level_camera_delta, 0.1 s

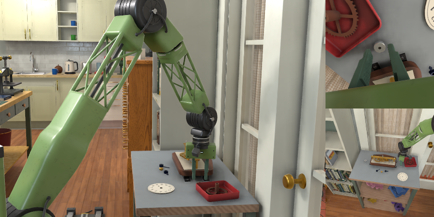R 148 499 1363, 0 100 0, -100 0 6, 34. Base. Camera 526, 0 16 99, 100 -1 0

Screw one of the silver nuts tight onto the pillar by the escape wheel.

R500507500 B500500500
